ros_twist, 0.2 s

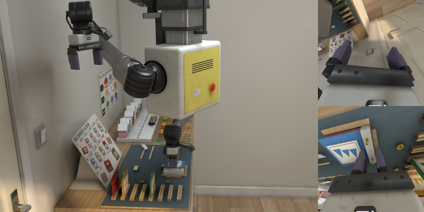R 177 -140 73, -1 1 -100, -52 85 1, 25. L 140 391 671, -3 -1 -100, -1 100 -1, 94. Base. Camera -829 1178 855, 61 -74 -27, -78 -63 -3

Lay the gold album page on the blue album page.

right_twist: {linear: {x: 0.074, y: 0.109, z: 0.086}, angular: {x: 0.11, y: 0.49, z: -0.77}}
right_gripper: {position: 0.030}
left_twist: {linear: {x: 0.000, y: 0.000, z: 0.000}, angular: {x: 0.00, y: 0.00, z: 0.00}}
left_gripper: {position: 0.094}
cmd_vel: {linear: {x: 0.000, y: 0.000}, angular: {z: 0.00}}
